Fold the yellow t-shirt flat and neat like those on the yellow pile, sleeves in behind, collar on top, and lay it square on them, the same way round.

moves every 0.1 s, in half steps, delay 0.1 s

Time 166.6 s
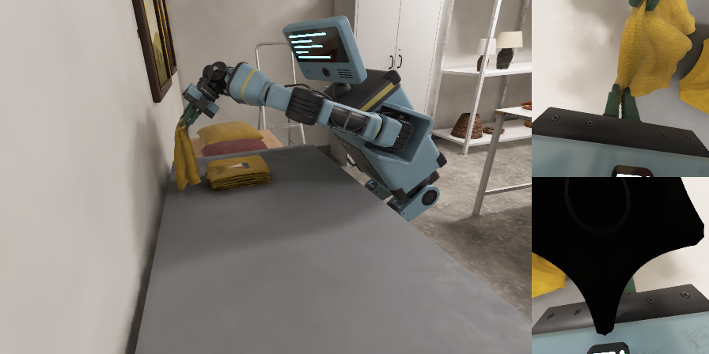C524 R417563526445567450430430483005e495555606 L425563494434571476570570516006e527545473

R504514501499500498500 L502514499
R502512501501500498500 L502510501501500498500
R502510501501500498500 L504510501501500496500
R506508500501498498500 L507508502
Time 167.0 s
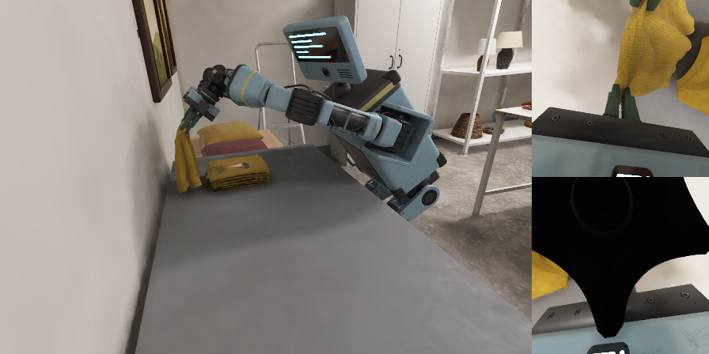C524 R418566526446568451429432483005e495556607 L426566494436573476571568517006e526546473

R509508503 L509508503501500498500
R514506504501500498500 L513506502
R516506505501500496500 L516506504501500498500
R520506504 L518506505
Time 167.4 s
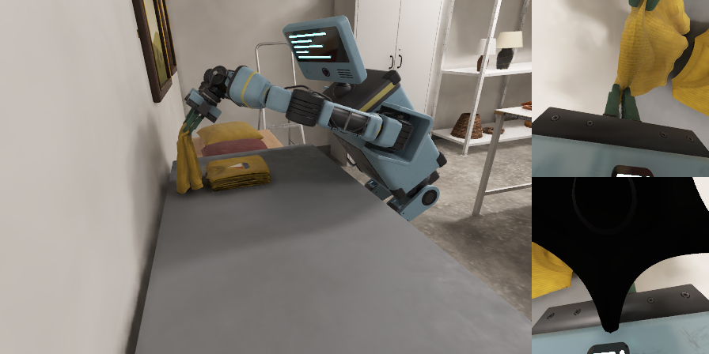C524 R420568526448570451428433482005e494557609 L428568495437574476573567517006e527546470

R523506506499500498500 L522506504501498498500
R523504506501500498500 L525504505
R523504506501500498500 L525502505501500498500
R523502506501500498500 L522502504
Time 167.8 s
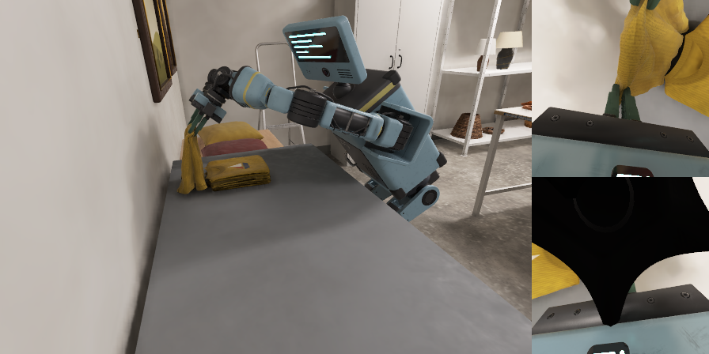C524 R425569527449571451426435482005e494558613 L433569496439575477574565518006e528545467

R516502505 L514502504499500498500
hold
R500500500 L500500500
hold
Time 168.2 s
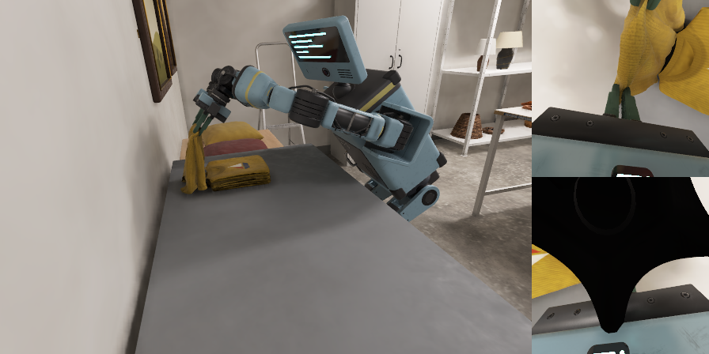C524 R428569528450572452426436482005e494558615 L436569497439576477574564517006e529545466

hold
hold
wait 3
R511500503 L511500503
R523500506 L523500506
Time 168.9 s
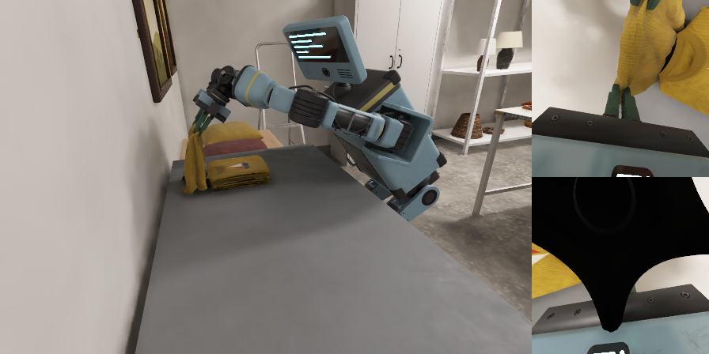C524 R428569528450572452426436482005e494558616 L436569497440576477575564517006e529545465

R525500507 L526500504
R527500506 L527500506
R525500507 L526500504e510492484
R525500507 L527500506e510490486
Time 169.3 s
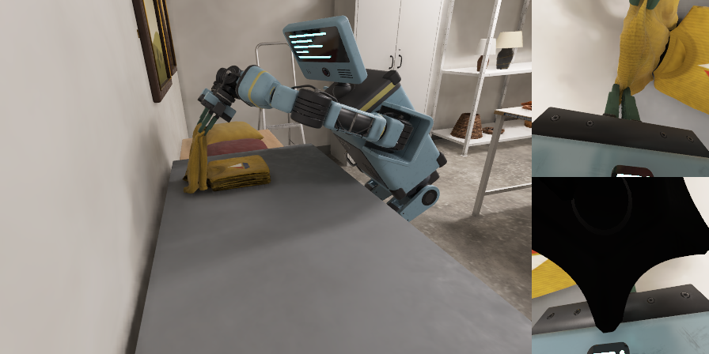C524 R434569530450571452426435482005e494558620 L441569498439576477574565517006e531544461

R527500506 L527500506e509494487
R527500506 L525500505e509494487
R527500506 L525502505
R525502507 L527502506
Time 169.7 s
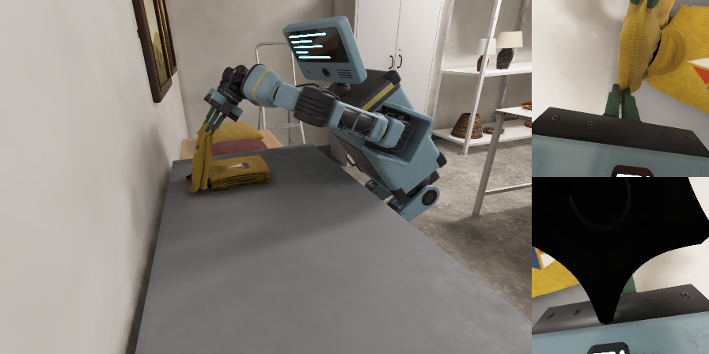C524 R439569531450571451426435482005e494558624 L447569499439576477574565517006e533543458

R525502507 L527502506
R527502506 L527502506
R527504506 L525504507501500502500
R527506506499500502500 L525506505
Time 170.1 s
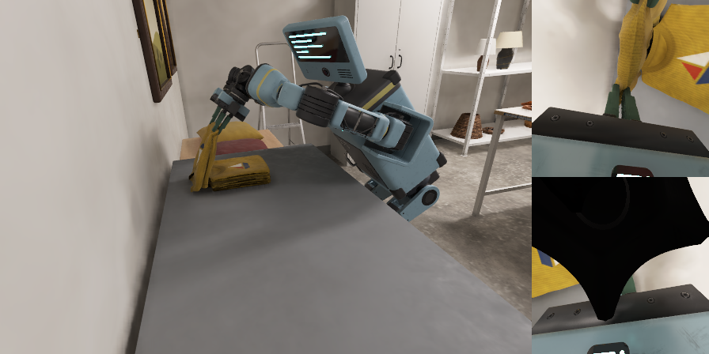C524 R445570532450571451426436482005e495558627 L453570501439576477574564517006e534543456

R527508506 L526508504501500502500
R527512506 L527512506499500502500
R527516506501500502500 L527516506499500504500
R527520506499500504500 L527518506
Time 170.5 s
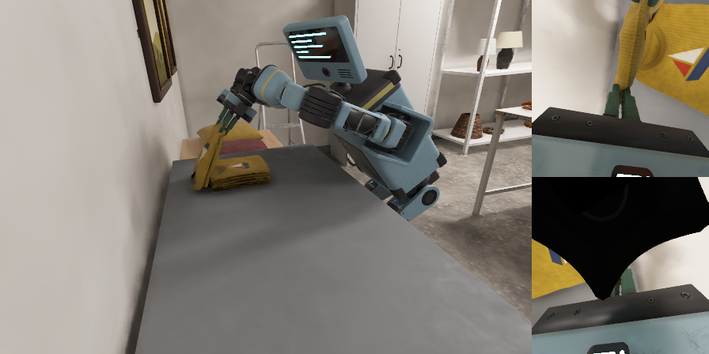C524 R451572534449570451427434483005e495560631 L459572502438575476573566517006e535543453

R527520506 L527520506501500502500
R527520506499498502500 L527522506499498502500e505502490
R525520507 L526522504499498502500e505502490
R525522507499500504500 L525520505499500504500e505502490
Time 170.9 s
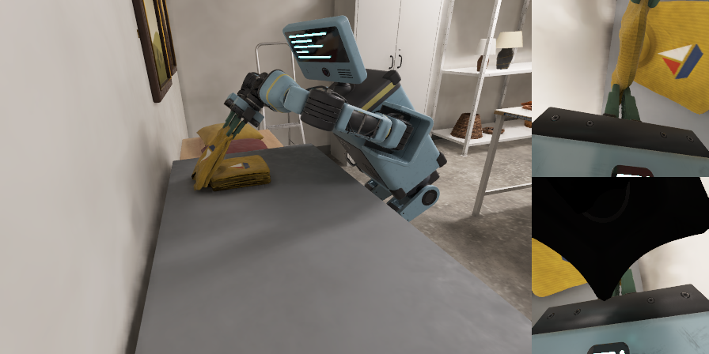C524 R457576535447569450428432483005e496562635 L465577503436573476572568517006e536544450

R525522505 L525522505
R525522505e504500511 L525522505501500502500
R523520506501500502500e504500511 L523520506499500502500
R523518506499500504500 L523520506499500504500
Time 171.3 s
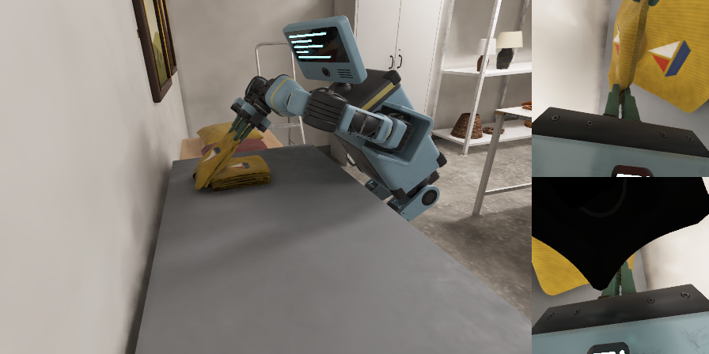C524 R462581536446568450430431483005e496563638 L470581504435572476570569517006e537545449

R523522508499500504500 L523522506
R523520506 L523520506501500502500
R514512504 L514510504
hold
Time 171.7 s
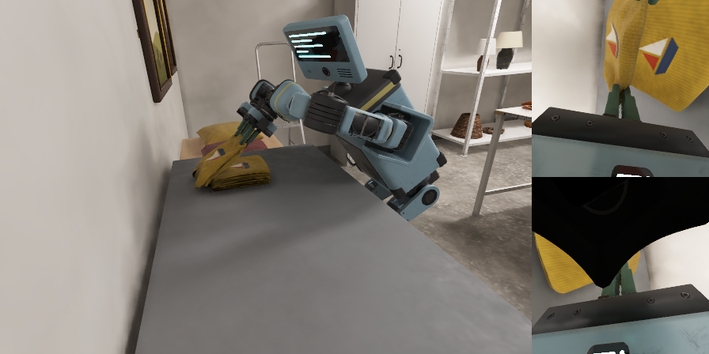C524 R467585537444566450431429484005e497565640 L475585506433570476569571516006e537546448

R500500500 L500500500
hold
hold
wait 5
R509510501499500502500 L509510501499500502500
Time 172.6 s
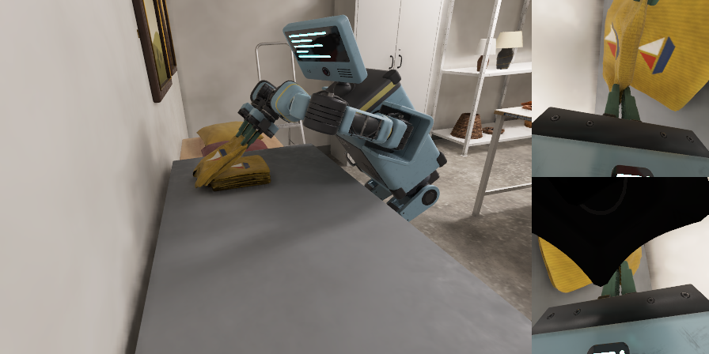C524 R467585537444566450431429484005e497565640 L475585506434571476569571516006e537546448

R518518505499500504500 L518518505499500504500
R523522506 L523522506499500504500
R523522506499500502500 L522522504499500504500
R520524504499500502500 L520522502
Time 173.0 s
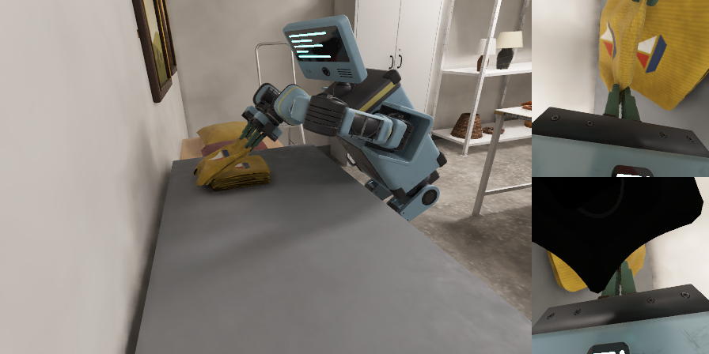C524 R471590538442564449433428484005e497568641 L479590507431568475567573515006e537548447

R518522505499500504500 L518520503501500502500
R516520505 L518520505499500504500
R516518504501500502500 L516518504
R516518504501500502500 L516518504
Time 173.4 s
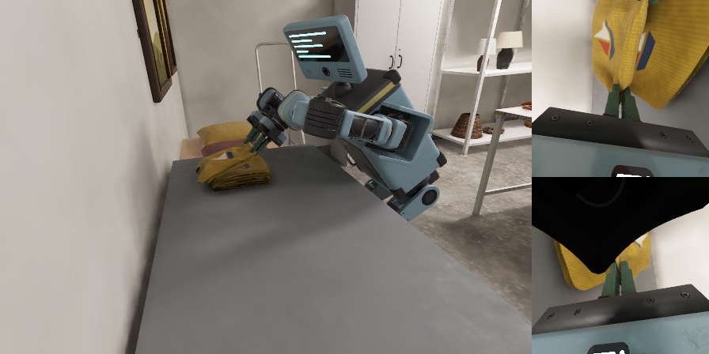C524 R475595539441563449435426485005e497571642 L483595508430567475565574515006e536550447

R516516504499500504500 L514518504501500502500
R514516504 L514518504499500504500e497500505
R512518505499500502500e501506504 L513516502499500504500
R511518503499500504500 L513514502
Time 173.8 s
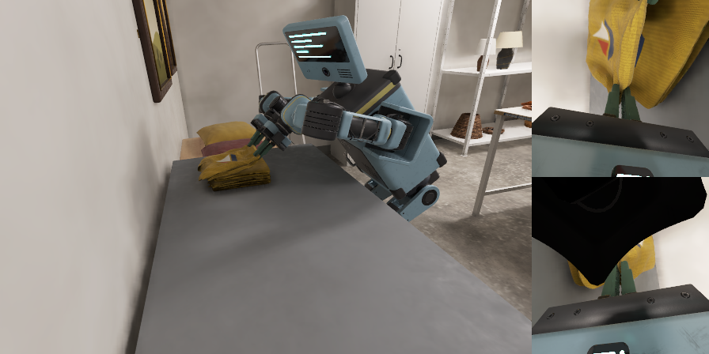C524 R478598540440561449436425485005e497573643 L486598508429565474564576515006e535551448

R511514503 L511516503499498502500
R513516502501498502500 L511516503499500504500
R511516503499500502500 L509514503
R509514501499500504500 L511514501501500502500
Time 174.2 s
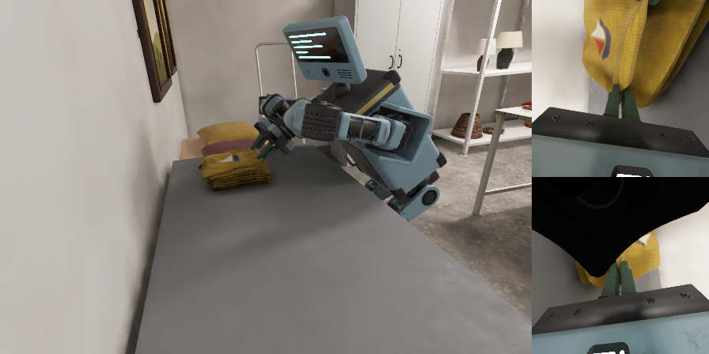C524 R480601541438560448438423485005e497575643 L488601509427563474562577514006e534552448

R509514501 L509514503499500502500
R509514501499500502500 L507514504499500504500
R507512502499500502500 L507512502
L504508501
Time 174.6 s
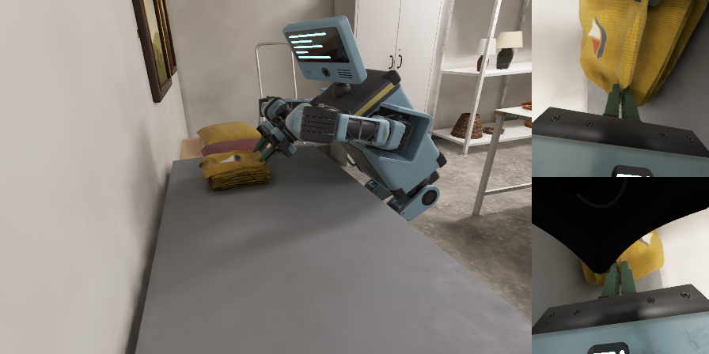C524 R482604541437558448440422486005e497577643 L490604509426562474561578514006e533554449

R502502501
hold
hold
hold
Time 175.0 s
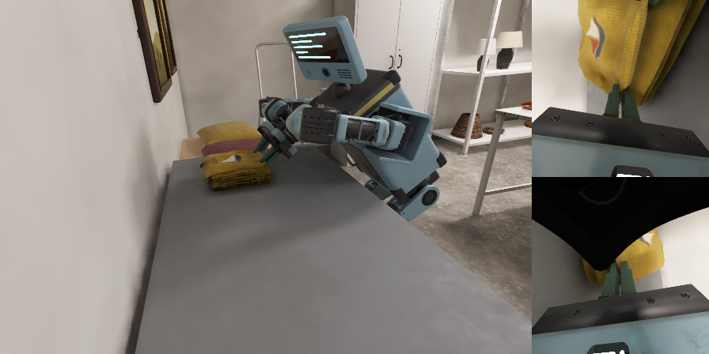C524 R482604541437558448440422486005e497577644 L490605509426562474561578514006e533554449

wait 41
R502502499 L502500499
R502504501 L504502501
R504504501 L504504501
R504504501 L504504501
R506504500 L506504500
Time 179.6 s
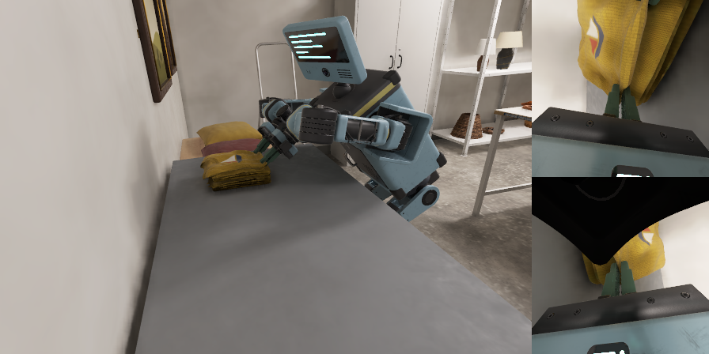C524 R483605541437558448440422486005e497578643 L491605510426562474561578514006e533554449

R507504502 L507506502
R507504502 L507506502
R505504503 L507504502
R504504501 L504504501
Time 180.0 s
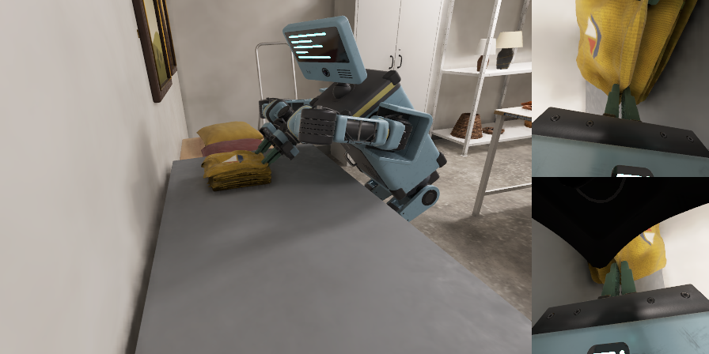C524 R484606542437558448440422486005e497579643 L492606510426562474560578514006e533555450

R504504501 L504504501
hold
hold
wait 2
R498496499500500500510 L498496501501500502508
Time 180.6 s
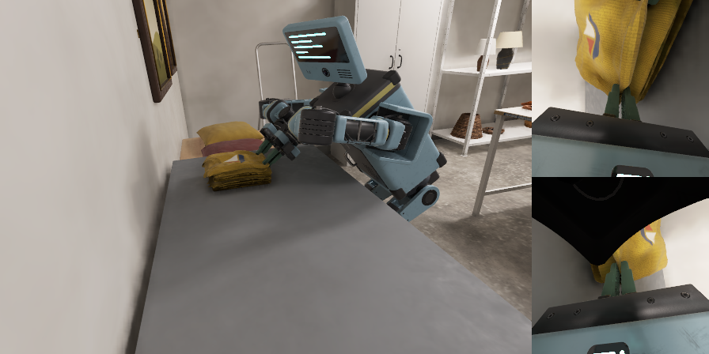C524 R485607542437558448440422486005e497579643 L493607510426562474561578514006e532555450

R496494499500500500515 L496494499501500502515
R496494499 L495494497
R496494499500500500508 L495494497500498500507
R496494499 L496494499
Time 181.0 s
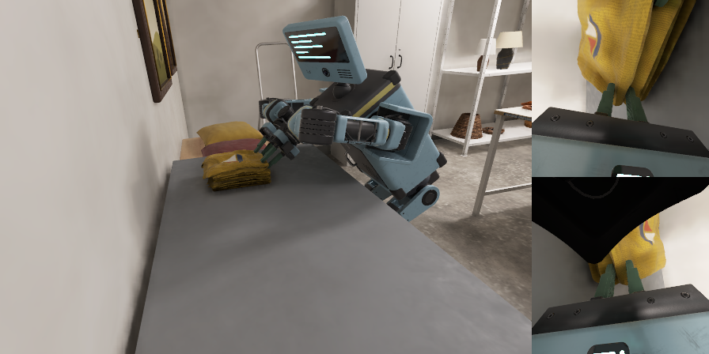C524 R484605541437558448440422486028e497578643 L492605510426561473560579515028e533555450

R496494499501500502506 L496494501500500500507
R496494499 L496494499
R498494499500500500500 L496494499
R498496499
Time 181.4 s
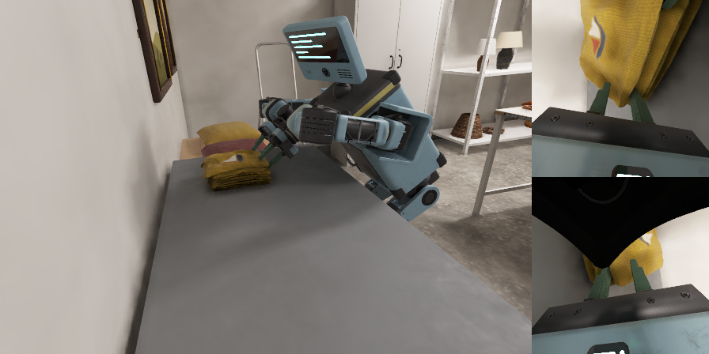C524 R483604541437558448440421485034e497577643 L491604509426561474560579515035e533554450

hold
R502500501 L502500499
R507500502 L506500500
R509500503 L511500501
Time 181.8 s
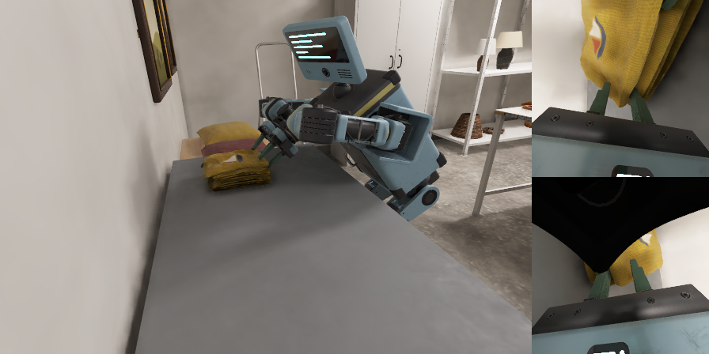C524 R484604541437558448440421486034e497577643 L491604509426561474560579515035e533554450

R513500502 L514498504
R515500502 L514498504
R516500504e499492498 L514498504e498490507
R516500504 L516500504
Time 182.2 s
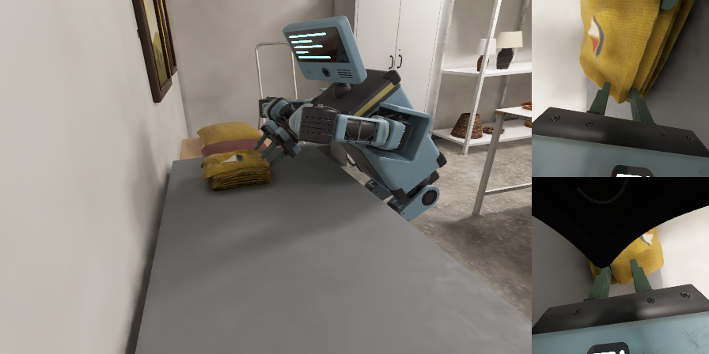C524 R487604542437558448440421486034e497577643 L494604510426561474560579515035e533553451

R516498505 L518498503
R518498505 L520498502e500488508
R518496503 L518496503e502482512
R518494503 L516496504e503478510
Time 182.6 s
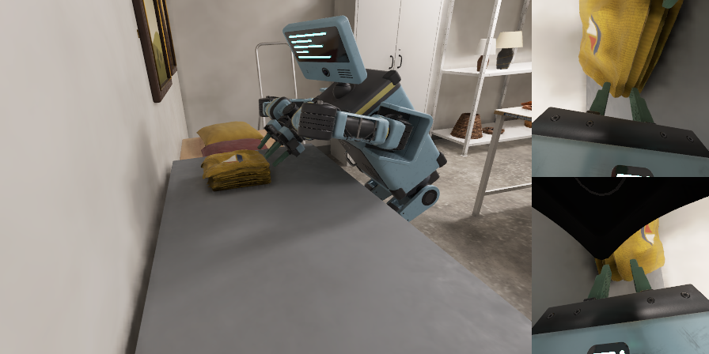C524 R490603543437558448440421486034e497576642 L498603511425561474560579515035e533551452

R516492504 L516494504e504474507
R513490502 L513490502
R511490501 L513490502
L507494502
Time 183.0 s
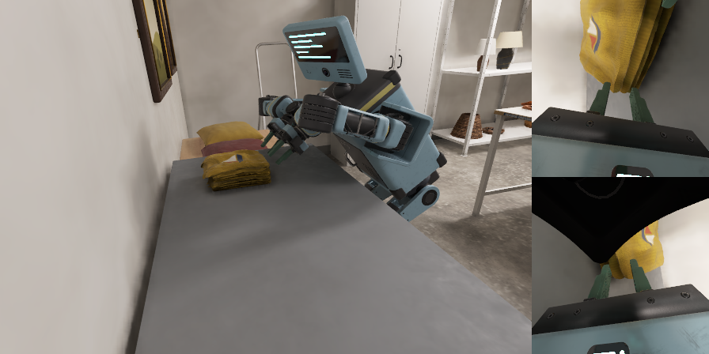C524 R493601543437558448440421486034e496575642 L501601512426561474560579515035e533547453

R500496500
hold
R500500500
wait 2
R501490502501500498506 L500490500499500498505
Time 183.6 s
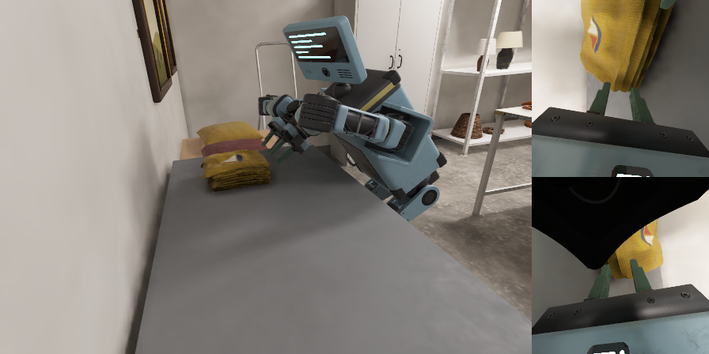C524 R493601543437558448440421486034e496575641 L502601512426561474560579515035e533547454

R502480501501500496510 L502478499500500494510
R502474501501500496500 L502474499500500494500
R500474500502500493506 L500474500501500496505
R500474500502500493500 L500474500503500495500
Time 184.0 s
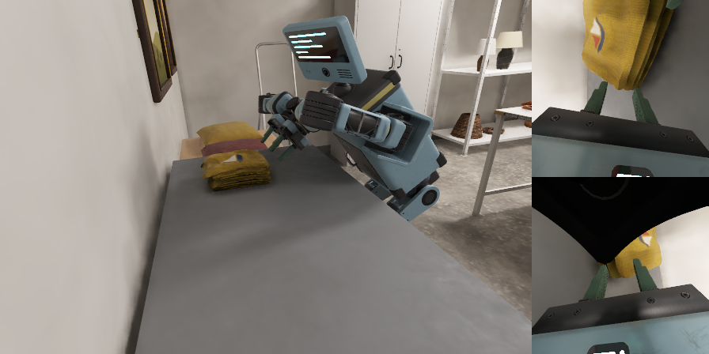C524 R494597544439560449438423485050e497571642 L502597512428564474563577515050e535544452

R500472500501500496504 L500474500502500493505
R502472499501500496500 L500474500500500494500
R500472500502500493508 L500472500500500494507
R498470501502500493500 L498470499502500493500
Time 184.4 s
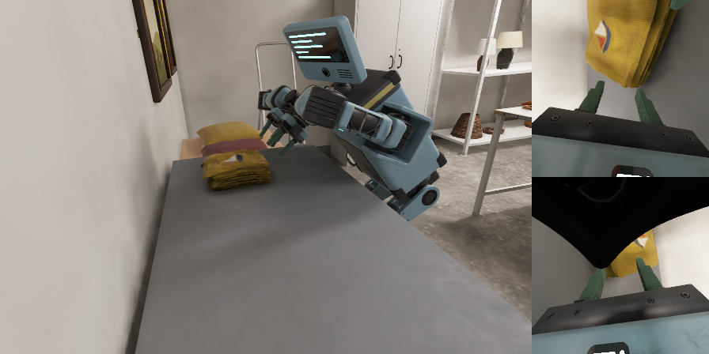C524 R494590544442564449434427484062e497567641 L502590512431568475567573516062e538542451

R496470499501500491506e504474501 L495468497501500491507e515482493
R491466497503500491500 L489466497501500491500
R484464496503500491507 L484466496501500491507
R480464496501500489500 L480464496503500491500
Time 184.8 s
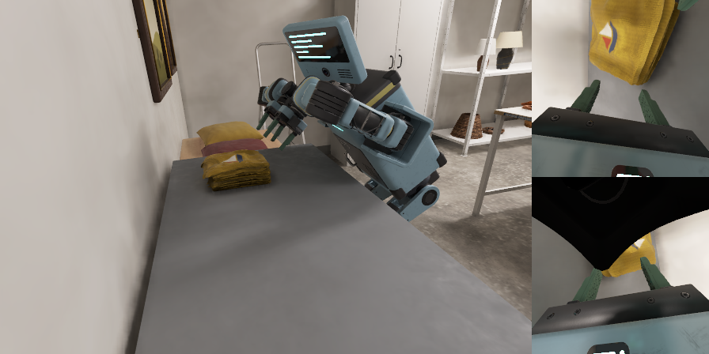C524 R492584543446568451430431483075e498562641 L500584512435572476571569516075e540539449

R477464494501500489508 L477464494503500491507
R477466494503500491500 L477466494501500489500
R475468493503500491506 L477468494501500489507
R475472493501500491500 L475472495501500491500
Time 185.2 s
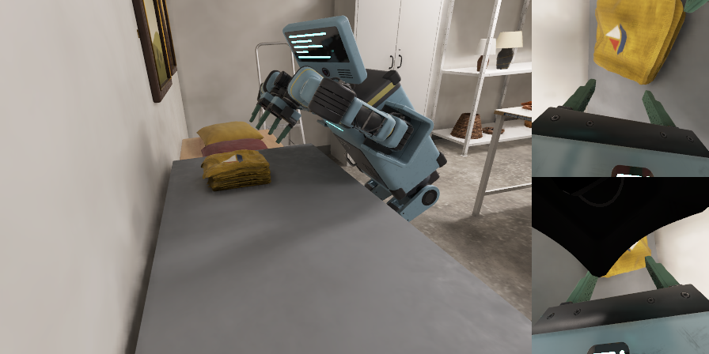C524 R487575542452573452424438482089e498558640 L495575510442578477576562518090e542537448

R475474495501500491505 L475476495501500491504
R475478495501500491500 L475478495501500491500
R475480495501500491503 L475480495501500491504
R477482494501500491500 L475482495501500491500
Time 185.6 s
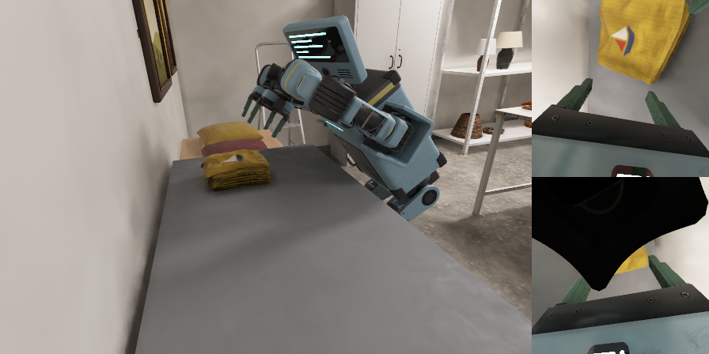C524 R481570541457577453420444481097e497557637 L489570509447582479581556518098e541537449

R475482495502500493504 L475484495502500493504
R473484494502500493500 L475484495502498493500
R473486494502500493505 L473486494502498493504e497496509
R473488494501500491500 L471488494502500493500e497494511
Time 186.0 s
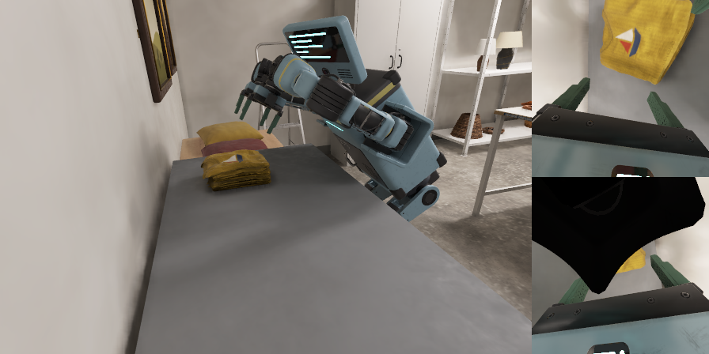C524 R477567540461580454417448480106e497555634 L485567508452585479583552520106e540536451

R473488494501500491503 L471488494501500491504
R470490492502500493500 L471490494501500491500
R471492494502500493500 L473494494502500493500
R482496497e501494496 L482496497
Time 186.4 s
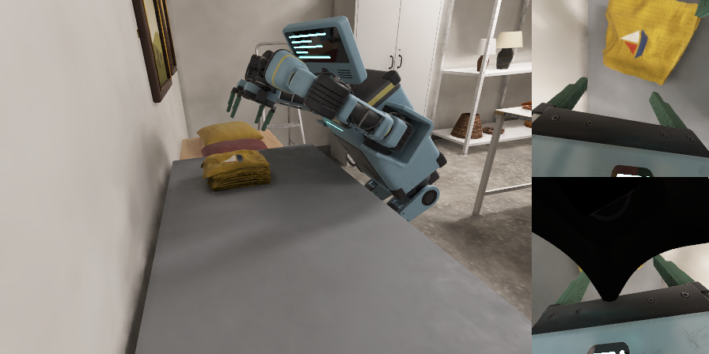C524 R470565538466583455414454479109e496555630 L478565507457588481586546521110e539536454

L494498500
R500500500
hold
hold
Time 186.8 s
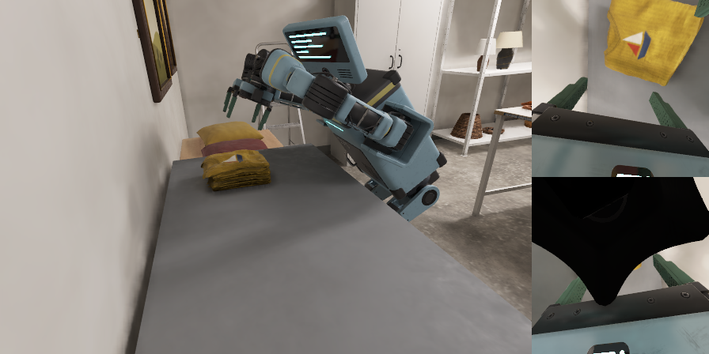C524 R469564538467583455413455479109e496554630 L477565507458589481587545521110e538536454

hold
hold
hold
hold
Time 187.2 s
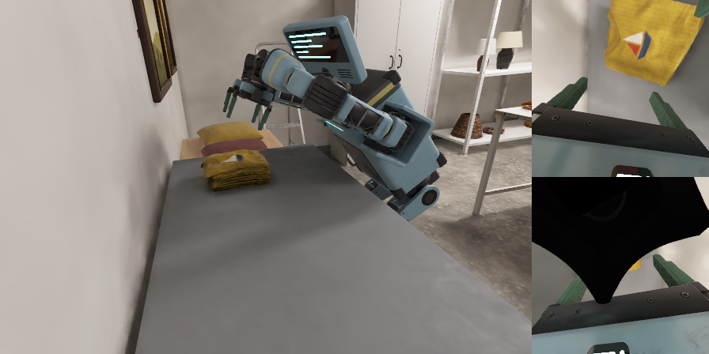C524 R469565538467583455413455479109e496554630 L477565506458589481587546521110e538536454

hold
hold
hold
hold
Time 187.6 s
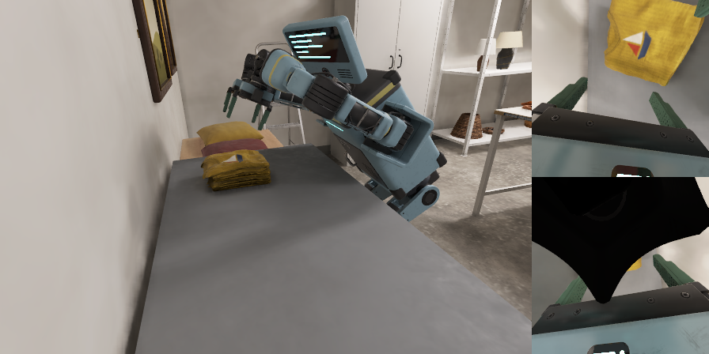C524 R469565538467583455413455479109e496554630 L477565506458589481587546521110e538536454

done
